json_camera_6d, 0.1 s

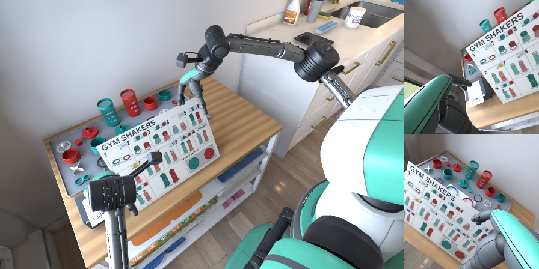R -32 -92 669, 7 85 52, -68 -34 65, 96, tips 15 -12 123, 23 106 124, 6 106 125, -10 40 66, -21 39 60. L -215 166 545, 1 66 75, 75 49 -45, 96, tips 15 12 123, 23 -106 124, 6 -106 125, -10 -40 66, -22 -39 60. Base. Camera 786, -2 -66 -75
{"right": {"position": [-0.032, -0.092, 0.669], "rotation": [-0.728, 0.399, -0.558, -0.682, -0.338, 0.648], "gripper": 0.096, "thumb": [0.015, -0.012, 0.123], "index": [0.023, 0.106, 0.124], "middle": [0.006, 0.106, 0.125], "ring": [-0.010, 0.040, 0.066], "little": [-0.021, 0.039, 0.060]}, "left": {"position": [-0.215, 0.166, 0.545], "rotation": [0.663, -0.568, 0.487, 0.748, 0.491, -0.446], "gripper": 0.096, "thumb": [0.015, 0.012, 0.123], "index": [0.023, -0.106, 0.124], "middle": [0.006, -0.106, 0.125], "ring": [-0.010, -0.040, 0.066], "little": [-0.022, -0.039, 0.060]}, "base": [0.000, 0.000, 0.000]}

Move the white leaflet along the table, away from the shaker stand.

{"right": {"position": [-0.032, -0.092, 0.670], "rotation": [-0.728, 0.398, -0.558, -0.682, -0.338, 0.649], "gripper": 0.096, "thumb": [0.015, -0.012, 0.123], "index": [0.023, 0.106, 0.124], "middle": [0.005, 0.106, 0.125], "ring": [-0.010, 0.041, 0.066], "little": [-0.021, 0.039, 0.060]}, "left": {"position": [-0.215, 0.166, 0.545], "rotation": [0.663, -0.568, 0.487, 0.748, 0.491, -0.446], "gripper": 0.096, "thumb": [0.015, 0.012, 0.123], "index": [0.023, -0.106, 0.124], "middle": [0.006, -0.106, 0.125], "ring": [-0.010, -0.040, 0.066], "little": [-0.021, -0.039, 0.060]}, "base": [0.024, 0.040, -0.037]}
